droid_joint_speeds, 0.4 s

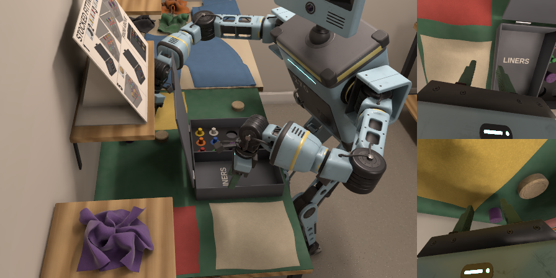R joints 114 44 -97 78 -97 53 13, 680 -274 43, 41 18 -89, -42 91 -1, 60. L joints 119 48 -84 102 85 -84 25, 559 228 142, 20 -10 -97, -49 -87 -1, 46. Torso joints 380. Base. Camera 1052 994 1126, -35 -66 -67, -90 44 3

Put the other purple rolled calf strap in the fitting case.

[-0.04, -0.24, 0.05, -0.37, 0.09, 0.01, -0.16, 0.46, -0.01, 0.02, 0.03, -0.36, 0.09, -0.11, -0.42, 0.59, 0.000, 0.000, 0.000, 0.000]
